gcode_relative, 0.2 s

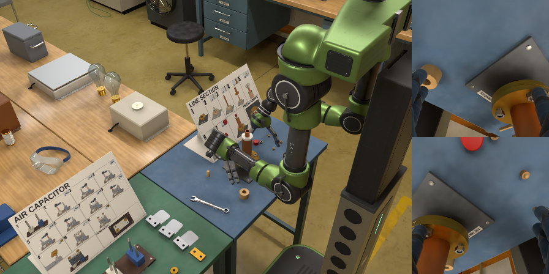R 402 -87 954, -23 21 -95, -65 -76 -1, 126, tips 0 -77 144, 12 74 146, -12 74 147. L 404 99 953, -23 -20 -95, 65 -76 0, 126, tips 0 75 145, 12 -74 147, -12 -74 146. Base. Camera -354 1051 2200, 52 -54 -66, -74 -67 -4

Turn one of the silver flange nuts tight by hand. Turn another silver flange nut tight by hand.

T1 G91 G1 X-4.2 Y-4.7 Z0.3 A0.0 B0.0 C0.0 S117.5
T1 M100 (thumb) 0.0 1.5 0.9
T2 G91 G1 X-2.6 Y-4.9 Z0.5
